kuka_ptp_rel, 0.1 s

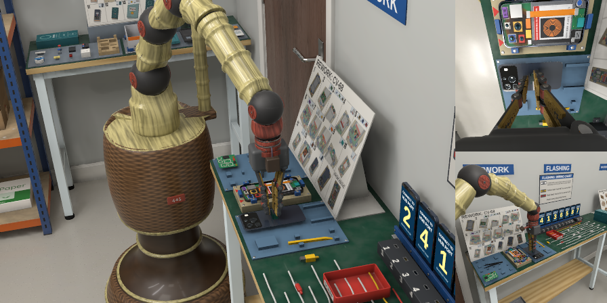R joints -11 29 18 76 1 57 19, 693 137 848, 0 1 -100, 15 99 1, 13. Torso joints 66. Base. Camera 2009 -394 1782, -84 27 -48, 34 94 -7

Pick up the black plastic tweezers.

PTP_REL {A1 -0.64, A2 -2.42, A3 0.69, A4 2.45, A5 0.14, A6 -0.86, A7 1.90}
GRIP(19.0)
